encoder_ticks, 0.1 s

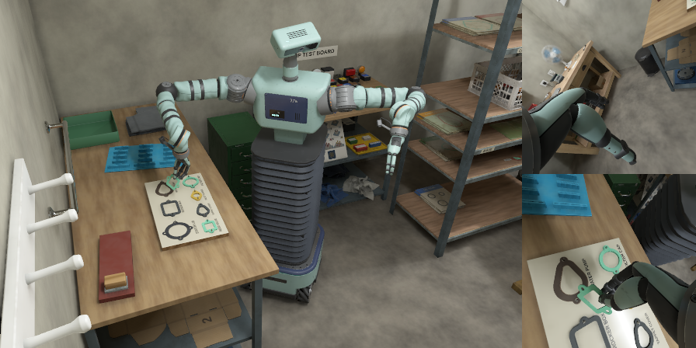R joints 76 79 -75 102 -119 104 36, 466 -368 104, 39 -35 -85, -79 34 -51, 0, tips 13 35 104, 17 44 105, 3 45 104. L joints -50 75 66 131 106 -74 39, 322 458 224, 0 0 -100, -100 0 0, 81, tips 13 10 103, 18 -89 104, 3 -89 105. Torso joints 214. Base. Camera 1857 388 1126, -81 -23 -54, -28 96 1
2908,2944,1197,3213,700,3228,2461,0,13,35,104,17,44,105,3,45,104,1482,2901,2798,3536,3253,1202,2494,81,13,10,103,18,-89,104,3,-89,105,214,0,0,2048

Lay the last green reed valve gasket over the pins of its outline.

2928,2837,1215,3174,648,3220,2609,0,14,48,99,17,35,102,4,43,104,1482,2900,2798,3536,3254,1202,2493,81,13,10,103,18,-89,104,3,-89,105,214,0,0,2048
